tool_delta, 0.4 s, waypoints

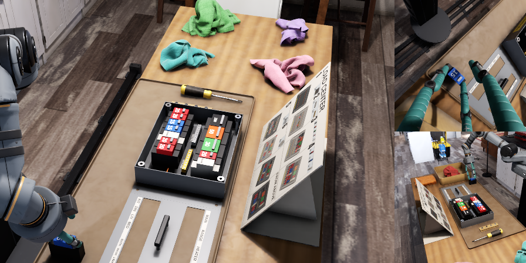R -269 917 721, 10 88 46, 20 -47 86, 62. Base. Camera 1837, 2 65 76, 100 -3 0

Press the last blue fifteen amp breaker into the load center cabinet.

R500499500500500500460
